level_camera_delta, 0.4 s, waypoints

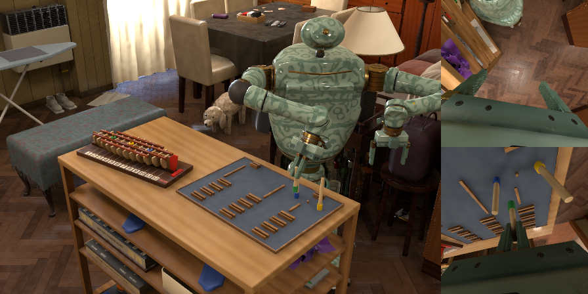R 257 881 1466, -36 88 -31, 64 -1 -77, 10. L 632 921 1626, 0 100 0, 100 0 0, 110. Base. Camera 1016, 0 47 88, 100 1 0

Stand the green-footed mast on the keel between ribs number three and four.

R350487489500526501490 L500500500 B500500500
